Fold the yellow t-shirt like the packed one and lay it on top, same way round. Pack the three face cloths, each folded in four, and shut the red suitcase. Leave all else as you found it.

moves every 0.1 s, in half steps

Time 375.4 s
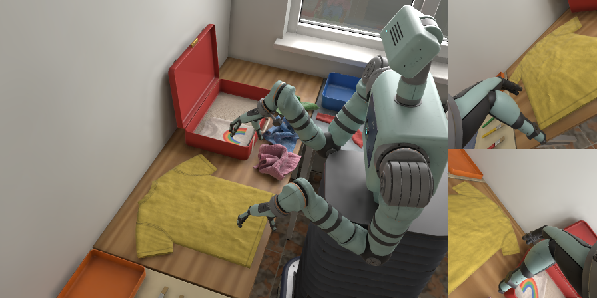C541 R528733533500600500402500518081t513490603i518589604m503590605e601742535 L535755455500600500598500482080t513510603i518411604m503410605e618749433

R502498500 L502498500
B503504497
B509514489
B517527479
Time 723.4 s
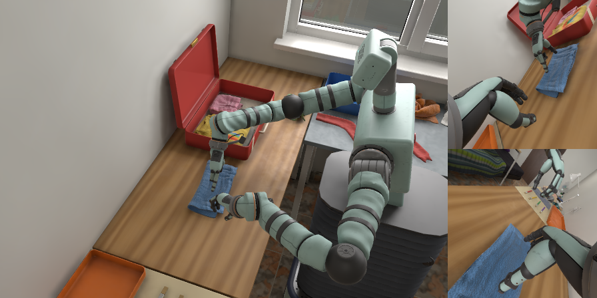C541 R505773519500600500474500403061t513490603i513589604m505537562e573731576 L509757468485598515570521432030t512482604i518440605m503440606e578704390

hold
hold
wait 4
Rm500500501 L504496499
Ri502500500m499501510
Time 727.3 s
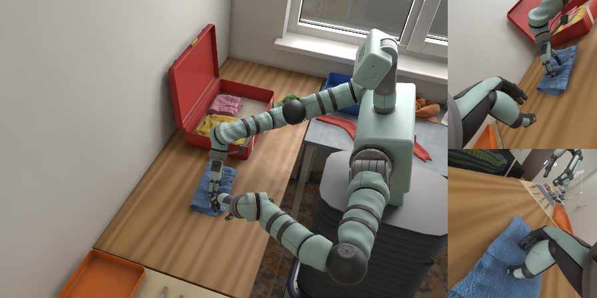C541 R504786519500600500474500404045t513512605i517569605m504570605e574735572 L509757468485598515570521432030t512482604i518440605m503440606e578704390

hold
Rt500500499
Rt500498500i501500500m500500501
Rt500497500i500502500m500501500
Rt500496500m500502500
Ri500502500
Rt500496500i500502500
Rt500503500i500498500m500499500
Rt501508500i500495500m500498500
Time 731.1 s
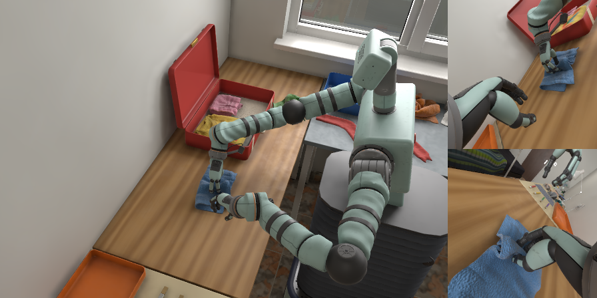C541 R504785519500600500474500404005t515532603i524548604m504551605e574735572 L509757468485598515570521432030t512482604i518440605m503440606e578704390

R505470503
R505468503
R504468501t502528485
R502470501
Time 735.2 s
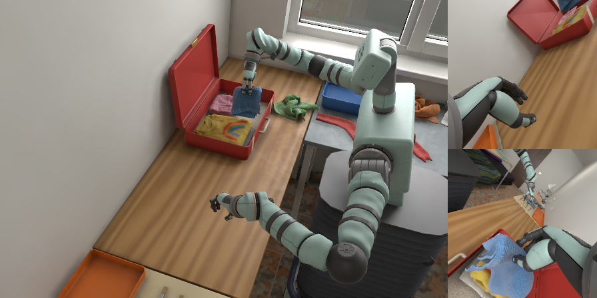C541 R533737608496599490467489406004t514532603i524547604m503551605e606723636 L509757468485598515570521432030t512482604i518440605m503440606e578704390

R521524554489500503500
R518538551483500505500i492484493
R516552545481500506500
R517562541483500507500
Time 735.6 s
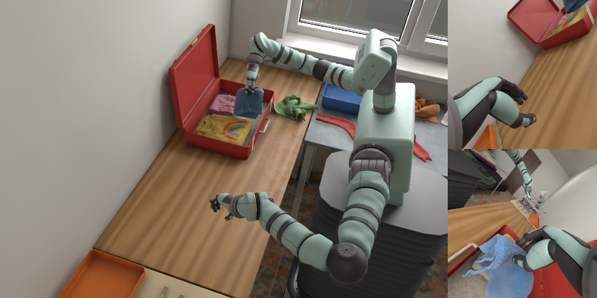C541 R537747618492597477468476408004t514532603i525547605m503551605e613729637 L509757468485598515570521432030t512482604i518440605m503440606e578704390

R514554531485500507500t503528485
R508540520489500503500
R505520509
hold
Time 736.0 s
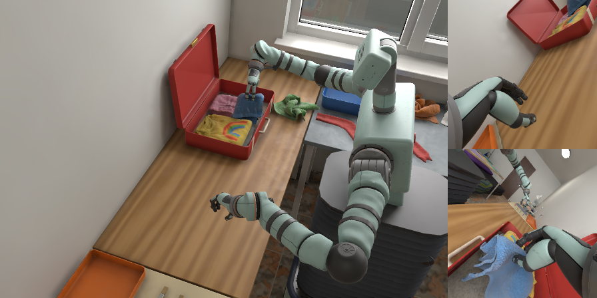C541 R538755622490595471468469410004t514532603i525547605m503551605e615734636 L509757468485598515570521432030t512482604i518440605m503440606e578704390

hold
hold
hold
hold
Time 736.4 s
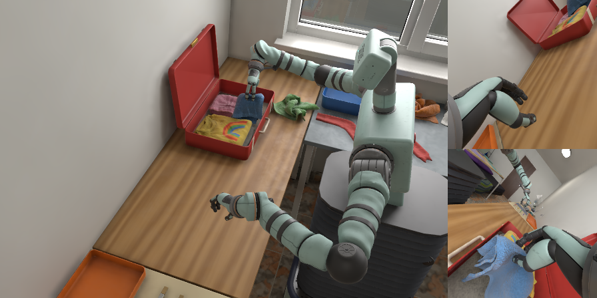C541 R538755622490595471468469410004t514532603i525547605m503551605e615734636 L509757468485598515570521432030t512482604i518440605m503440606e578704390

hold
R501496498
hold
hold
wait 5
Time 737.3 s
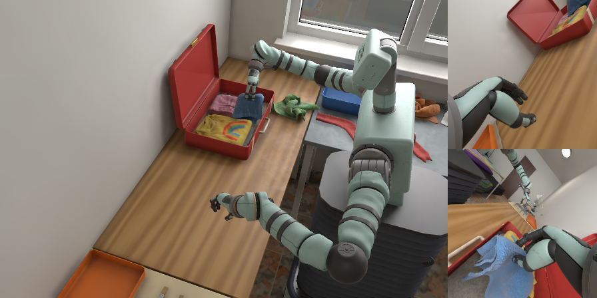C541 R538755622490595471468469410004t514532603i525547605m503551605e615734636 L509757468485598515570521432030t512482604i518440605m503440606e578704390

R501504502497500503500
R501514504491500505500
R502522506487498504500
R503528511487500504500m501488495
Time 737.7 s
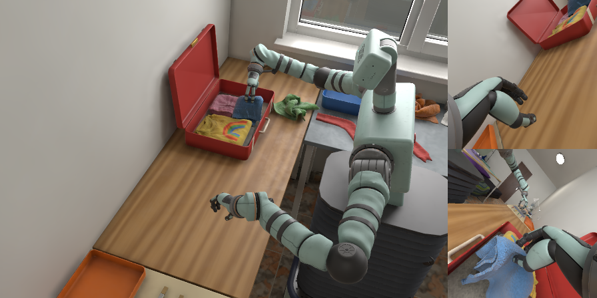C541 R537759623488592464469462413004t513533603i525547605m503551605e615737635 L509757468485598515570521432030t512482604i518440605m503440606e578704390

R507528517489500505500
R511526522493500504500i492484492
R512520526t503528485
R510516526i494482491
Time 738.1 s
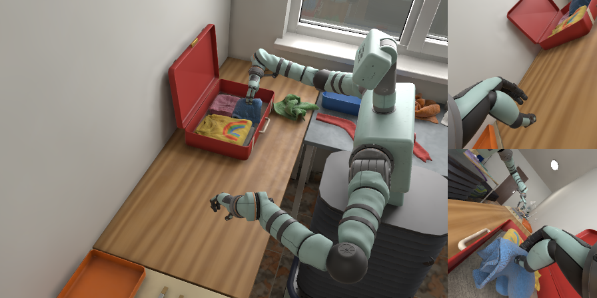C541 R539765628485590460470457415004t509533603i514548605m503551606e614738634 L509757468485598515570521432030t512482604i518440605m503440606e578704390

R510514526504500499500i501480491
R513512528506500498500
R514508531506500498500t507528486
R514506531506500498500
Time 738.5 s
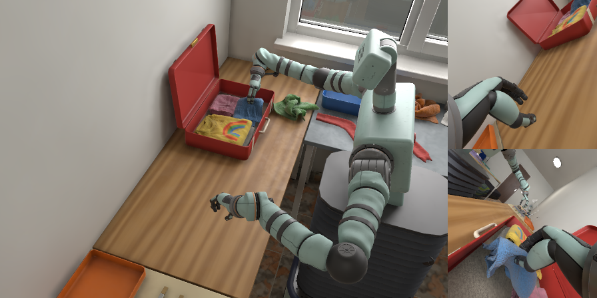C541 R541768635486592463470460413004t510533603i516548605m503551606e613737634 L509757468485598515570521432030t512482604i518440605m503440606e578704390

R512504526506500498500i500480490
R510500518m501487494
R507498508502500499500t507529485
R502496501
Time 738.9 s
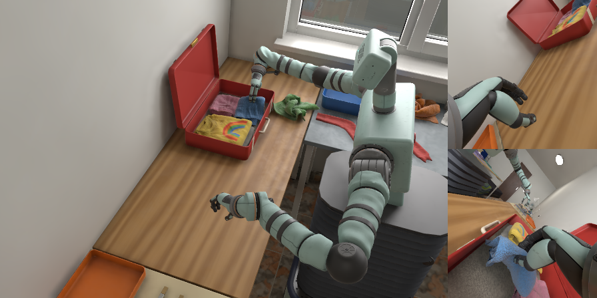C541 R543769638487593465469462413003t511533604i519548605m505551606e613735635 L509757468485598515570521432030t512482604i518440605m503440606e578704390

hold
hold
hold
R504500505504500499500
R507506510508500498500
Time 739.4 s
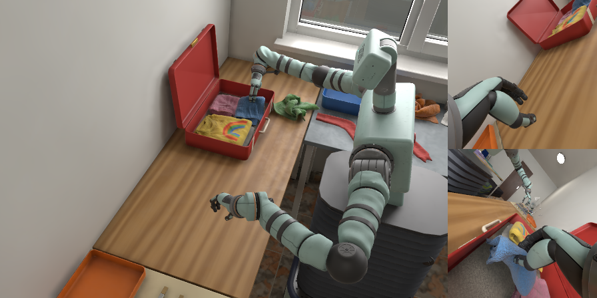C541 R543770639488593466469464412003t511533604i519548605m505551606e612735635 L509757468485598515570521432030t512482604i518440605m503440606e578704390

R508512514511500497500
R510516518515500493500
R508520519517500493500
R507522515519500494500
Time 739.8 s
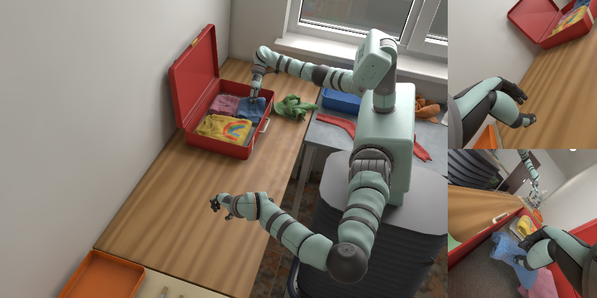C541 R544775643492597477468476409003t511533604i519547605m505551606e612734635 L509757468485598515570521432030t512482604i518440605m503440606e578704390

R507524510519500494500
R507524508519500494500
R504520507517500495500
R503514503513500496500
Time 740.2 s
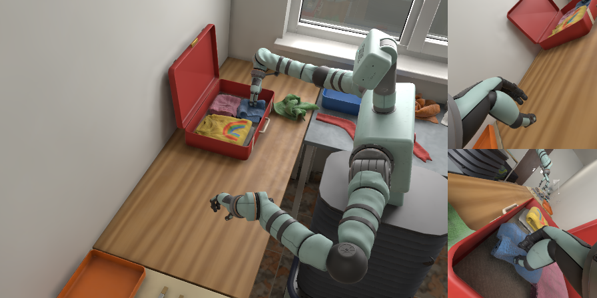C541 R545780646496599490467490406003t511533604i519547605m505550606e613735635 L509757468485598515570521432030t512482604i518440605m503440606e578704390

R504506499t506530484
R504500499
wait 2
R502498499t505527486i498482491
Rt505524489i498485493m499490495
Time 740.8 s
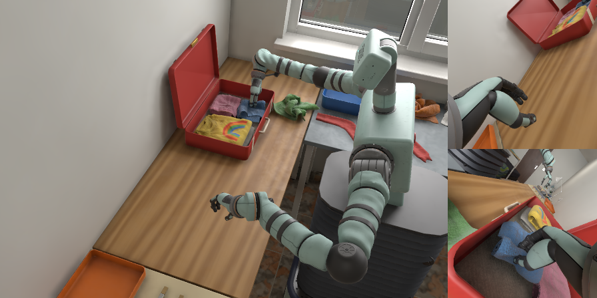C541 R545781646497600492467491406003t511533604i518547605m505550606e613735635 L509757468485598515570521432030t512482604i518440605m503440606e578704390

Rt504518492i499489495m499492496
R502498499502500499500t503506498i500497499m499496498
Rt502496500i498504500m500501499
hold
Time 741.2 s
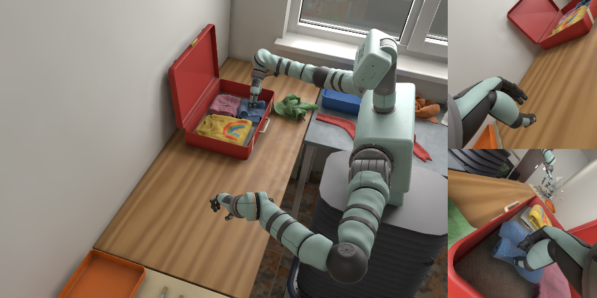C541 R545781646497600492467492406007t511530604i519549605m503550605e613735635 L509757468485598515570521432030t512482604i518440605m503440606e578704390

R501498498502500499500t503493500i499507500m500505500
Rt502496500i499505500m500503500
Rt502492500i499508500m500506500
R504496499t500496500i500503500m500503500
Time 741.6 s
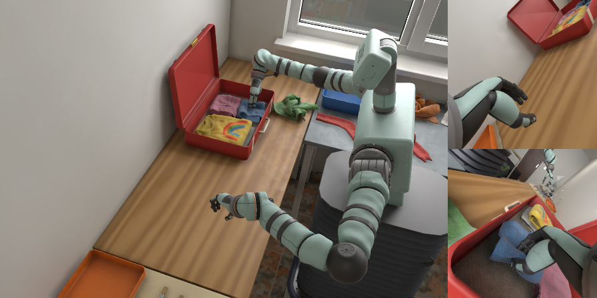C541 R545781646498600493467493406019t513524604i517555605m504555605e613735635 L509757468485598515570521432030t512482604i518440605m503440606e578704390

R504496499502500499500t500495500i501504500m500505500
Rt499498500m500503500
R502496499502500499500t499496500i500504500m500505500
Rt500498500m500503500
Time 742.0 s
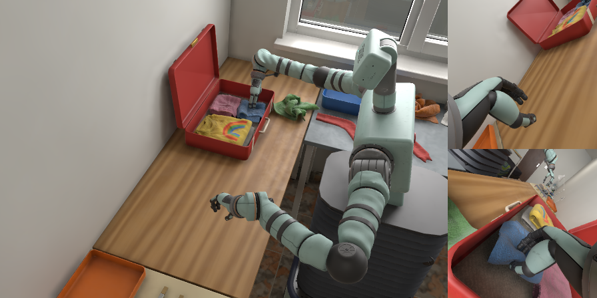C541 R545781646498600495467494406028t513519604i518559605m504559605e614735635 L509757468485598515570521432030t512482604i518440605m503440606e578704390

R502496499502500499500t500495500i500505500m500505500
R502494499t500498500i500502500m500502500
R501494498502500499500t500494500i500505500m500505500
R501492498t500497500i500502500m500502500
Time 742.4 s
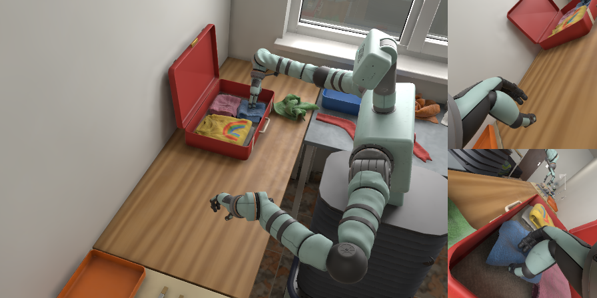C541 R545781646499600496467496406035t513515604i518563605m504564605e614735635 L509757468485598515570521432030t512482604i518440605m503440606e578704390

R501486498504500499500t500494500i500505500m500505500
R503478497506500498500t500498500i500502500m500502500
R503474497504500499500t500496500i500504500m500504500
R501474498504500499500
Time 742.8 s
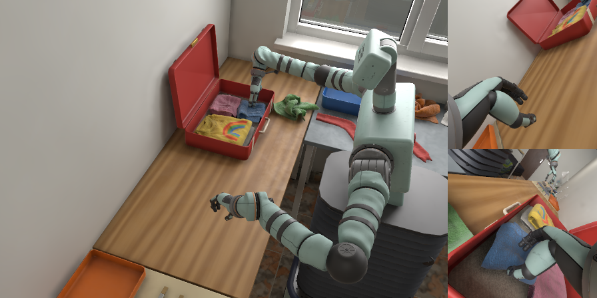C541 R545777645500600499467499406044t512511604i518567605m504568605e615734636 L509757468485598515570521432030t512482604i518440605m503440606e578704390

R502482499
hold
hold
R502498493
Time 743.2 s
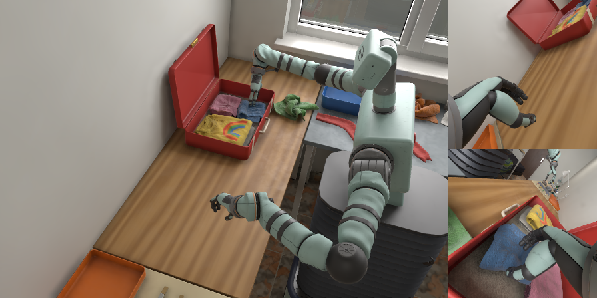C541 R545775646500600500467500406048t512509604i518569605m504569605e615733637 L509757468485598515570521432030t512482604i518440605m503440606e578704390

R504498486t500501500
R504502480
R503504476m500499500
R504506478
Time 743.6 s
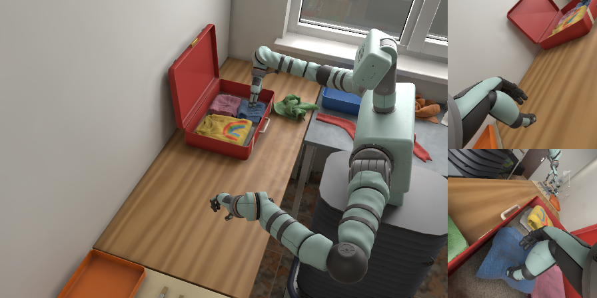C541 R546776642500600500467501406047t512510604i518569605m504569605e617735637 L509757468485598515570521432030t512482604i518440605m503440606e578704390

R501508481
R499510482
R497512484
R494510487
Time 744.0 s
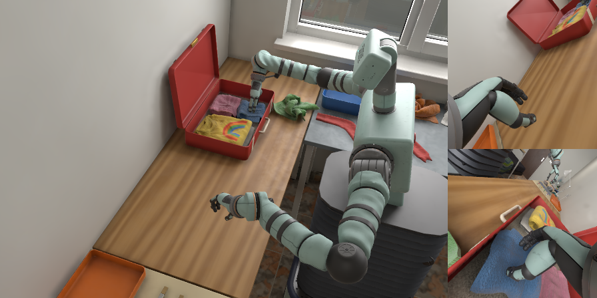C541 R545779638500600500467500406046t512510604i518569605m504569605e618737636 L509757468485598515570521432030t512482604i518440605m503440606e578704390

R491508490
R484504496
R477498501
R479494500
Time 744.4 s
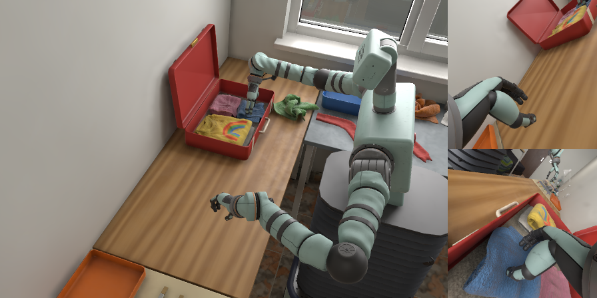C541 R541781637500600500467500406046t512510604i518569605m504569605e613737634 L509757468485598515570521432030t512482604i518440605m503440606e578704390

R483494499
R490486501
R498478501
R502478499
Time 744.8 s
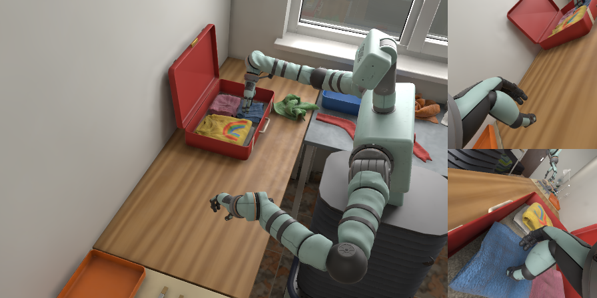C541 R538778637500600500467500406046t512510604i518569605m504569605e611736633 L509757468485598515570521432030t512482604i518440605m503440606e578704390

R502480499
hold
R502494499
hold
hold
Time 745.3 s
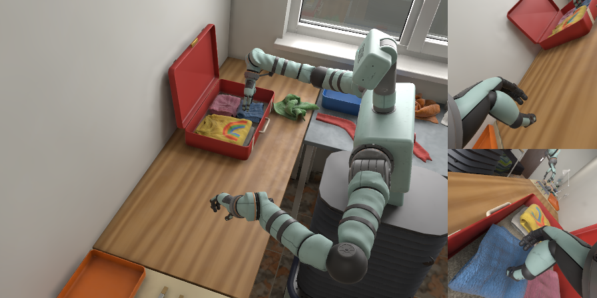C541 R538776637500600500467500406046t512510604i518569605m504569605e611735634 L509757468485598515570521432030t512482604i518440605m503440606e578704390

R504478499500502500500t500501500i500499500
R504456501500504500500t500502500i500498500m500498500
R509442502501506502500t500505500i500497500m500499500
R513434500501510502500t500502500m500498500
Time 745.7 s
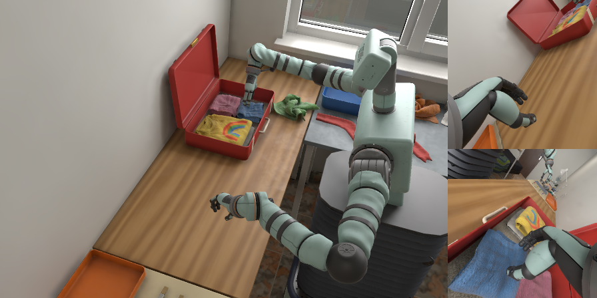C541 R539768637500600501464501407043t513512604i518568605m504568605e613732636 L509757468485598515570521432030t512482604i518440605m503440606e578704390

R520444502498512501500t500504500i500497500
R530460503498512499500t501508499i500494500m500497500
R548472500500514500500t500501500i500499500m500499500
R565478499500516500500t500505500i500497500m500498500
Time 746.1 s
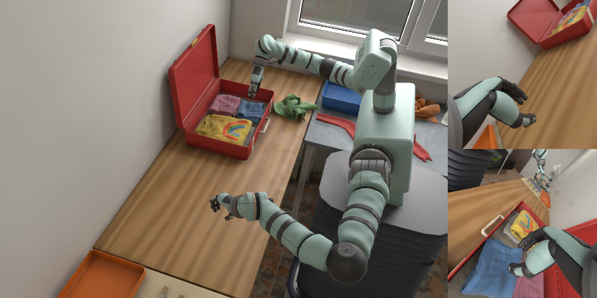C541 R545759637500600501455501411034t513517604i518563605m504565605e622729641 L509757468485598515570521432030t512482604i518440605m503440606e578704390

R579482497498514501500t500497500i500501500
R584488493498514501500t500499500i500499500m500498500e590500515
R579494493498516499500e586500507
R573498493498516499500m500498500e583494504
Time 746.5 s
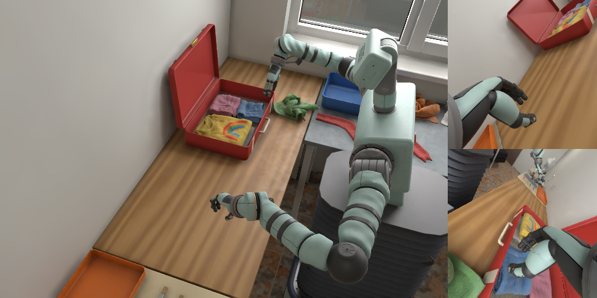C541 R562757636499600500445500417035t513516604i518563605m504564605e643728645 L509757468485598515570521432030t512482604i518440605m503440606e578704390

R570502491499514498500t500504500i500498500m500499500e579494499
R570504491499514498500t500501500i500499500m500499500e577498493
R570508491500516500500t500503500i500498500m500499500
R569512492500516500500t500499500i501500500
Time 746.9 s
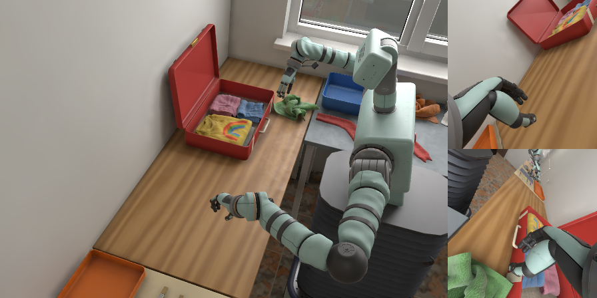C541 R578758634499600501435500424032t513518604i518562605m504562605e662727644 L509757468485598515570521432030t512482604i518440605m503440606e578704390

R554510492499512498500i501500500
R538508493498508499500i500501500
R520506498
R508500500i499500500
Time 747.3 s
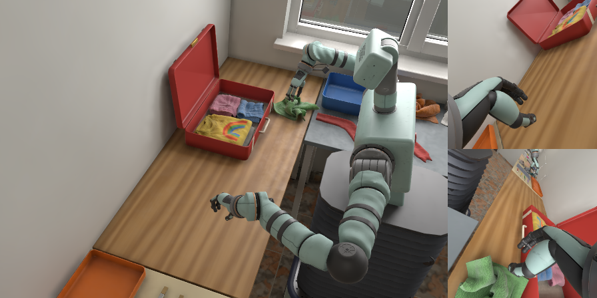C541 R586760633500600500430500429032t513517604i518562605m504562605e672729641 L509757468485598515570521432030t512482604i518440605m503440606e578704390

hold
hold
R506498498500506500500
R511498497500516500500
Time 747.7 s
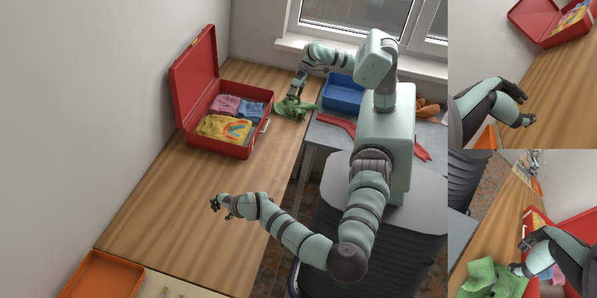C541 R587760633500600500429500430032t513517604i517562605m504562605e672729640 L509757468485598515570521432030t512482604i518440605m503440606e578704390

R517500495500524500500t500504500i500498500m500499500
R522502496500530500500t500501500i500499500
R524502495500532500500t500504500i500497500m500499500
R524504495500532500500t499500500i500499500m500499500e535516477
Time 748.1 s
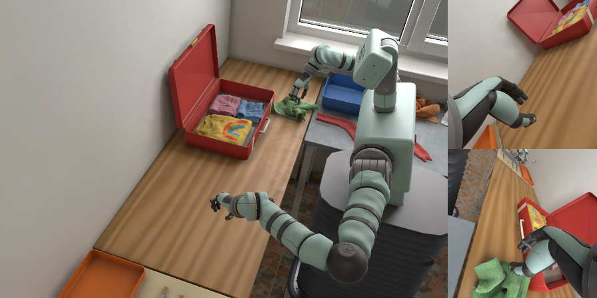C541 R591761632500600500415500447029t513519604i517560605m504561605e680730637 L509757468485598515570521432030t512482604i518440605m503440606e578704390

R522504496500532500500t500503500i500498500
R520506496500532500500t500499500i501500500m500501500
R520506496500532500500m500499500
R518506497500532500500t500499500m500501500
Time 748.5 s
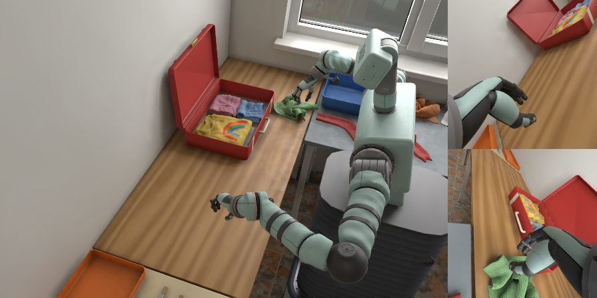C541 R595763631500600500405500469028t513520604i518559605m504561605e688733631 L509757468485598515570521432030t512482604i518440605m503440606e578704390

R518508497500532500500m500498500
R518508497500532500500
R516508497500532500500t500503500i499498500m500499500
R516508497500532500500t500501500i499500500e516516478
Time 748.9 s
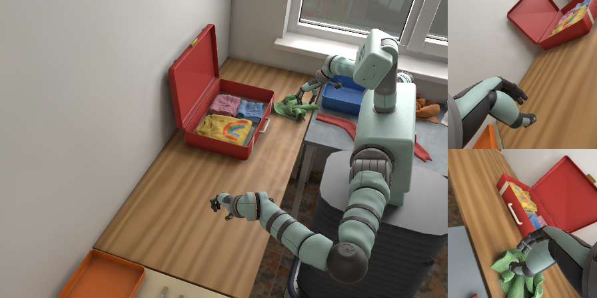C541 R599765631500600500400500494027t513520604i518559605m504559605e693734626 L509757468485598515570521432030t512482604i518440605m503440606e578704390

R516508497500532500500
R516510497500532500500t500499500m500499500
R516512499500532500500
R515512500500532500500
